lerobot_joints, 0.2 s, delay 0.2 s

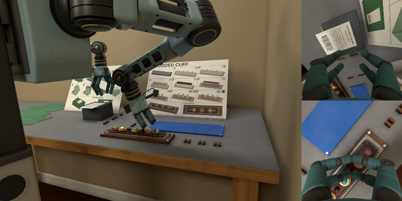R joints 86 21 -120 122 -126 81 50, 345 -76 35, 30 -16 -94, -48 -88 0, 0, tips 19 -6 109, 19 7 110, -19 6 108, -19 -6 108. L joints 86 75 -95 122 -95 83 48, 397 294 140, 0 0 -100, 100 2 0, 40, tips 19 28 131, 19 -28 131, -19 -28 131, -19 28 131. Torso joints 721. Base. Camera -164 -610 293, 69 70 -20, 70 -71 -6
{"right_j1.pos": 85.7, "right_j2.pos": 20.8, "right_j3.pos": -120.1, "right_j4.pos": 122.4, "right_j5.pos": -125.8, "right_j6.pos": 81.1, "right_j7.pos": 50.3, "right_grip.pos": 0, "right_thumb_x.pos": 18.6, "right_thumb_y.pos": -5.8, "right_thumb_z.pos": 109.4, "right_index_x.pos": 18.6, "right_index_y.pos": 6.5, "right_index_z.pos": 109.6, "right_middle_x.pos": -18.6, "right_middle_y.pos": 6.4, "right_middle_z.pos": 108.0, "right_ring_x.pos": -18.6, "right_ring_y.pos": -5.7, "right_ring_z.pos": 108.1, "left_j1.pos": 86.0, "left_j2.pos": 75.1, "left_j3.pos": -94.6, "left_j4.pos": 121.5, "left_j5.pos": -95.4, "left_j6.pos": 83.3, "left_j7.pos": 47.9, "left_grip.pos": 36, "left_thumb_x.pos": 18.6, "left_thumb_y.pos": 28.0, "left_thumb_z.pos": 131.0, "left_index_x.pos": 18.6, "left_index_y.pos": -28.1, "left_index_z.pos": 131.3, "left_middle_x.pos": -18.6, "left_middle_y.pos": -27.8, "left_middle_z.pos": 131.4, "left_ring_x.pos": -18.6, "left_ring_y.pos": 27.9, "left_ring_z.pos": 131.3, "t1.pos": 720.7, "forward.pos": 0.0, "left.pos": 0.0, "turn_left.pos": 0.0}

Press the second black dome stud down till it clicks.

{"right_j1.pos": 83.6, "right_j2.pos": 20.2, "right_j3.pos": -121.8, "right_j4.pos": 119.4, "right_j5.pos": -128.1, "right_j6.pos": 79.2, "right_j7.pos": 49.9, "right_grip.pos": 0, "right_thumb_x.pos": 18.6, "right_thumb_y.pos": -4.6, "right_thumb_z.pos": 107.9, "right_index_x.pos": 18.6, "right_index_y.pos": 4.2, "right_index_z.pos": 107.2, "right_middle_x.pos": -18.6, "right_middle_y.pos": 4.0, "right_middle_z.pos": 107.2, "right_ring_x.pos": -18.6, "right_ring_y.pos": -4.7, "right_ring_z.pos": 107.1, "left_j1.pos": 86.0, "left_j2.pos": 74.7, "left_j3.pos": -94.6, "left_j4.pos": 120.9, "left_j5.pos": -95.2, "left_j6.pos": 83.4, "left_j7.pos": 47.6, "left_grip.pos": 36, "left_thumb_x.pos": 18.6, "left_thumb_y.pos": 28.4, "left_thumb_z.pos": 131.0, "left_index_x.pos": 18.6, "left_index_y.pos": -28.2, "left_index_z.pos": 131.2, "left_middle_x.pos": -18.6, "left_middle_y.pos": -27.6, "left_middle_z.pos": 131.3, "left_ring_x.pos": -18.6, "left_ring_y.pos": 28.0, "left_ring_z.pos": 131.2, "t1.pos": 719.8, "forward.pos": 0.0, "left.pos": -0.1, "turn_left.pos": 0.0}
